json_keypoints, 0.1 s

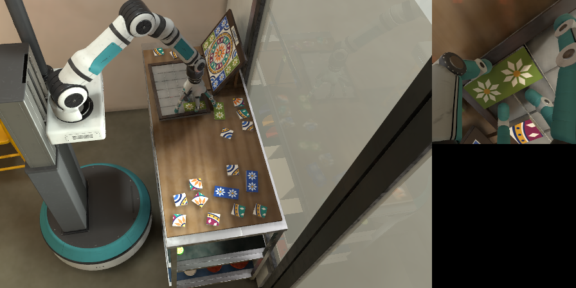R 562 175 44, 1 -10 -99, -6 99 -10, 62, tips 0 -39 146, 93 -30 143, 23 32 146, -23 31 146, -93 -30 143. Base. Camera 313 -1005 1539, 17 52 -83, 98 -18 9
{"arm": {"points": [561.2, 186.8, 163.1, 564.6, 133.7, 47.9, 559.5, 215.5, 39.6], "thumb": [0.0, -39.2, 146.3], "index": [92.9, -30.0, 143.4], "middle": [23.4, 32.1, 146.2], "ring": [-23.3, 30.8, 146.2], "little": [-92.8, -30.0, 143.4]}, "base": [0.0, 0.0, 0.000]}

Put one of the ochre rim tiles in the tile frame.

{"arm": {"points": [564.6, 177.8, 180.1, 568.0, 124.5, 65.0, 562.9, 206.8, 56.5], "index": [104.9, -34.0, 135.4], "middle": [23.7, 32.4, 146.2], "ring": [-23.3, 31.8, 146.2], "little": [-104.8, -34.0, 135.4]}, "base": [-0.2, 0.0, 0.000]}
